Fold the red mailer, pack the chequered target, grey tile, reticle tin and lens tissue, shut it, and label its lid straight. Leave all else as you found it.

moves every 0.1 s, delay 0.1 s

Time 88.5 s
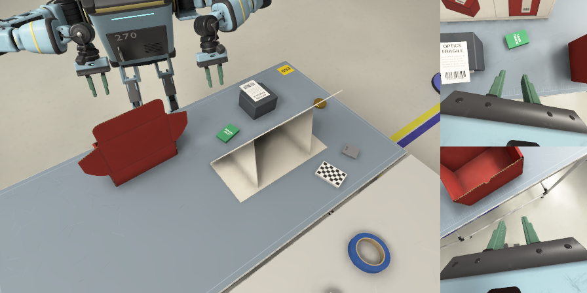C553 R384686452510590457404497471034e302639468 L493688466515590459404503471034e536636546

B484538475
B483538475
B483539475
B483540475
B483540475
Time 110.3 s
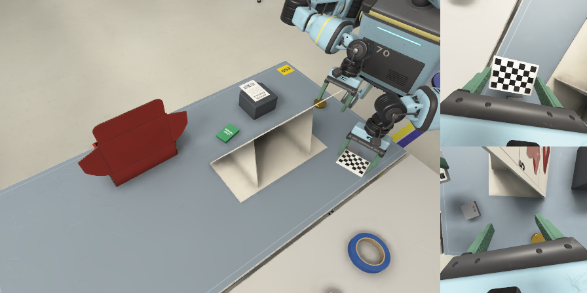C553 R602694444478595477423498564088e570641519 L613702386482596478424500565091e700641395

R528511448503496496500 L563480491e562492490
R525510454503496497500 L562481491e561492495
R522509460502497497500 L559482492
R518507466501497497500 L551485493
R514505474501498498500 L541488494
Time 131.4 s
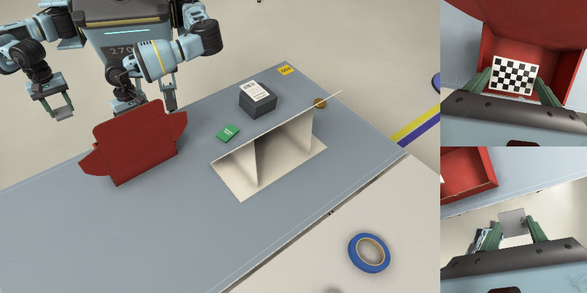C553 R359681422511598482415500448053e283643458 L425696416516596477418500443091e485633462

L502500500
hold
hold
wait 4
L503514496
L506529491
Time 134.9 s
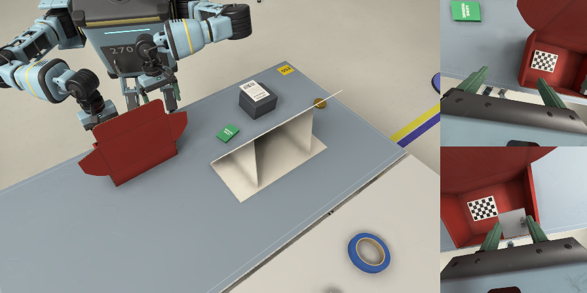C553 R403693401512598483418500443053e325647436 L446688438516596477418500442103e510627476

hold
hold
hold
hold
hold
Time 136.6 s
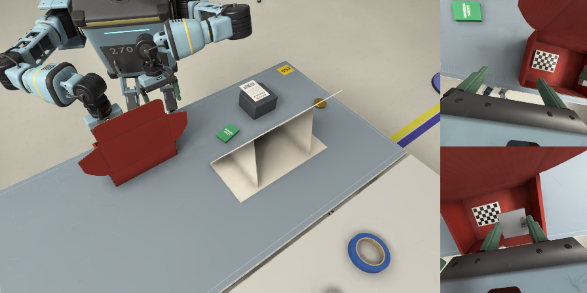C553 R407694398512598483418500443053e330647436 L446688438516596478418500442103e510627476

R508535485e513517498
R508534485e513518499
R506533490e512517499
R504529494e507515500
R503522497e503512501
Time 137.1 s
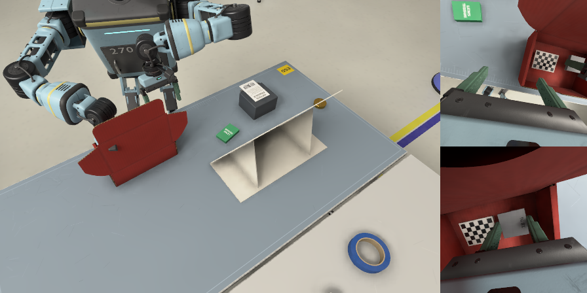C553 R411713391512598483418500443053e336655435 L446688438516596478418500442103e510627476

R501517498499499500512e502508500
R500509499
R500503500500500500500
hold
hold
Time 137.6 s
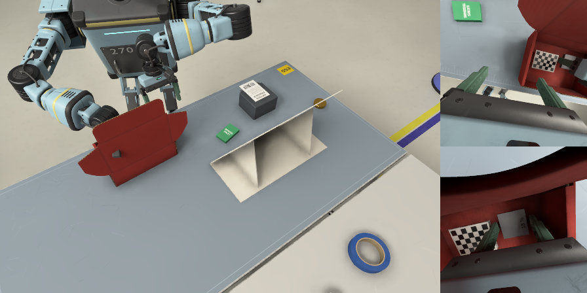C553 R412719391512598483419500442065e337659435 L446688438516596478418500442103e510627476

hold
R499486501 L521502505500501500485
R498471503 L544503510500502500500e538505529
R496462507 L558504514500502501500e548508542
R492461512 L563505516501502501500e548513549
R489461514 L565506516e545518554
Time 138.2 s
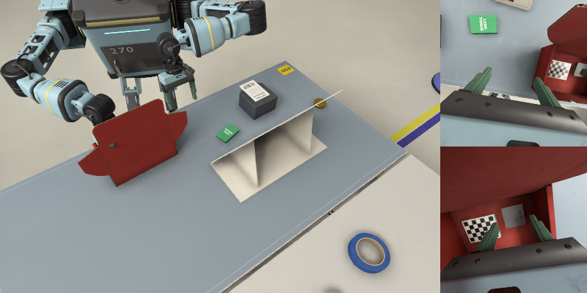C553 R410706393512598483419500442065e335654435 L466690443514596478417500444088e523630487

R489462513 L565504515501502500500e538518557
R493477509 L566505516e532520559
L566505516501502500500e525521559
L566505515501502500500e519522557
R500501500 L565505515501502500500e512521553
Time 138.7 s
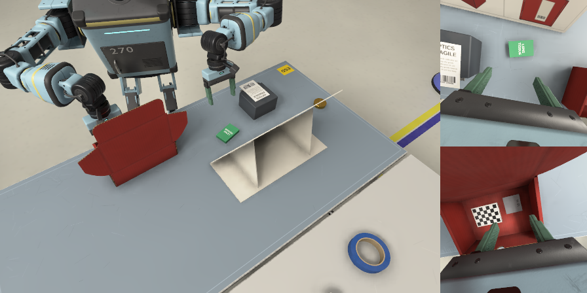C553 R407694398512598483419500442065e329646436 L502692452512597479415499448088e543640519

L566504516
L566505516501502499500
L565505516501502500500
L565505515501502500500
L565505515501502500500
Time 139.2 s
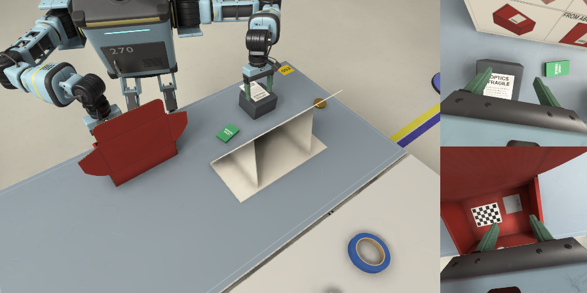C553 R407694398512598483419500442065e329646436 L538695461511597479413499451088e547651545

L566505515501502500500
L566504515501502499500
L565505515501502499500
L564505515500502500500
L563506514500502500500
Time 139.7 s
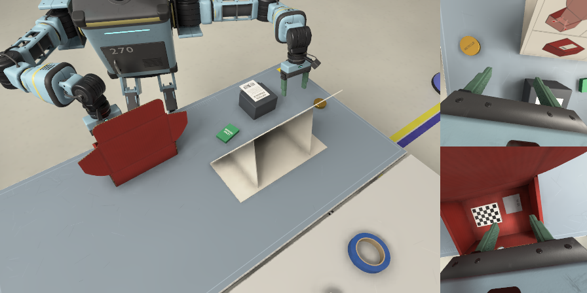C553 R407694398512598483419500442065e329646436 L574698470509598481411500455088e546654553

L558507512
L550509510501502499500
L540509509
L531508506
L517505502
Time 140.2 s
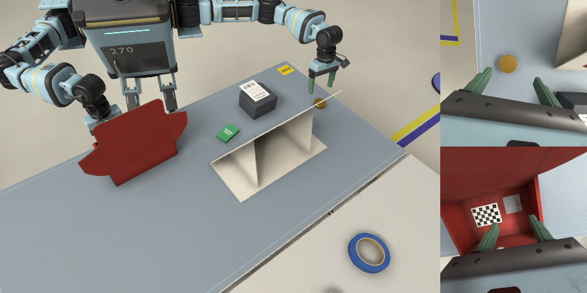C553 R407694398512598483419500442065e329646436 L602702477508598481410500457088e547652547

L505501499
hold
hold
hold
hold
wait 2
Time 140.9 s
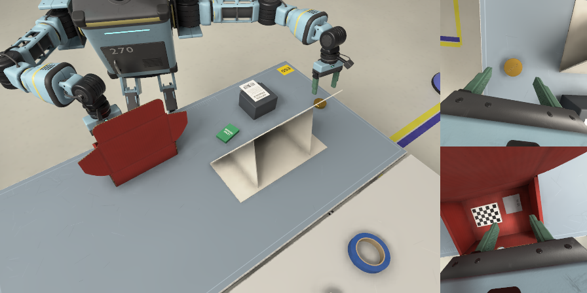C553 R407694398512598483419500442065e329646436 L604703477509598481410500457088e547652544

hold
L500515498500500500490
L501529497
L501533497
L501531497
L501526497
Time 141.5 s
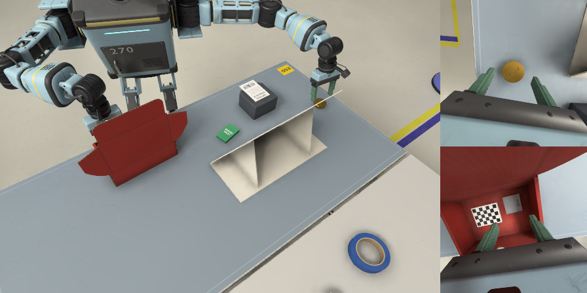C553 R407694398512598483419500442065e329646436 L605715476509598481410500457078e547653543

L501519497
L501510498
hold
L500500500
L499500500500501500464
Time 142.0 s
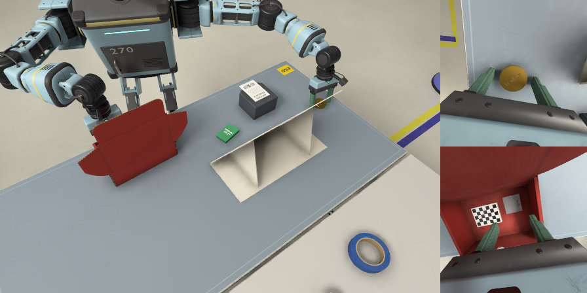C553 R407694398512598483419500442065e329646436 L605722475509598481410500457078e547655540

hold
hold
hold
hold
hold
R488497514 L500488501
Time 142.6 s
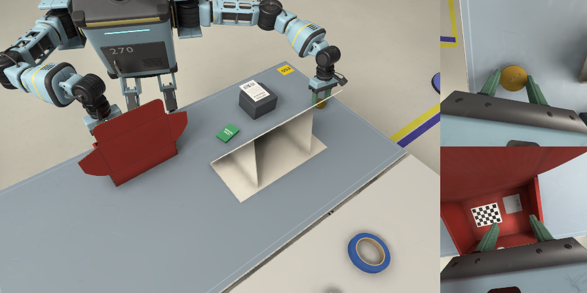C553 R407694398512598483419500442065e329646436 L605722475509598481409500458052e547655540

R476494529 L500476502
R467491539 L498466505
R463491544e457495513 L494463505
R462491546e455492517 L480468498500499500500
R462491546 L465475490
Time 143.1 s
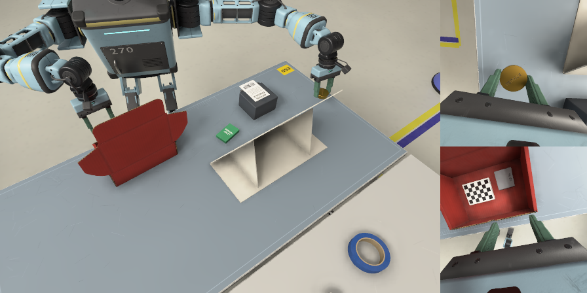C553 R391691416512598482418500442065e313645439 L603707476509598481409500458052e547653544

R463491544 L452478485500499501500
R465493542 L443479485500498501500
R470493537 L439480486
R476494530 L437481487500499501500
R486497517 L437482488501499501500
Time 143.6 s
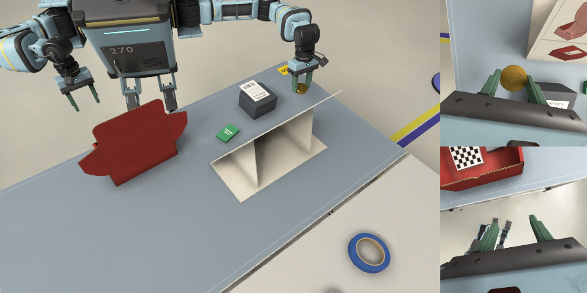C553 R373687438512598483419500442065e292643450 L574695469510598481411501455052e546652552

R495499506 L437483488501498501500
L437483486
R501500500500500500500 L437483486500499501500
L436483486500499501500
R500500500e500500499 L436485485500499501500e500489468
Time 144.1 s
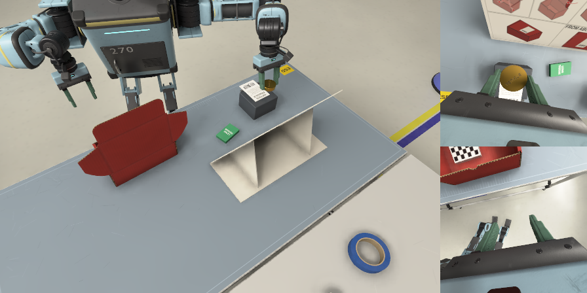C553 R371686441512598483418500442065e289643453 L540685462511598482412501452052e547651547

Re498497501 L436489482500499501500e498486461
L437493479500498501500e494484456
L438501476e491485449
L439504473500499501500e486486445
L439508472500499501500e481488443
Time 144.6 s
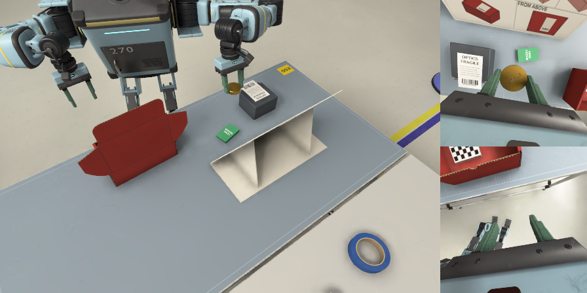C553 R371686441512598483419500442065e288642453 L505681451511598482413500450052e545644524

L440509471500499500500e476490442
L441509471500499500500e470492443
L441508471500498501500e465493446
L441508471e461495449
L441508471499499500500e458498453
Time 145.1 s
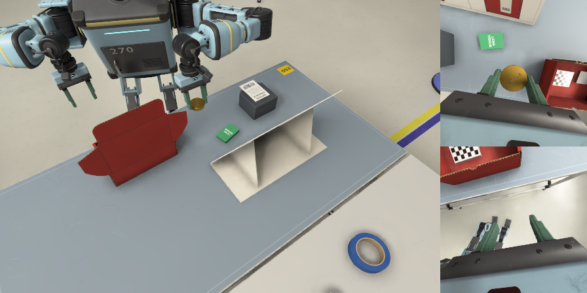C553 R371686441512598483418500442065e289642453 L472686434511598483415501447052e530638492

L441510472499499500500e453500456
L441508471499499501500e448499460
L442509471500498501500e446501465
L442508471e443504469
L442509471499499500500e441505474
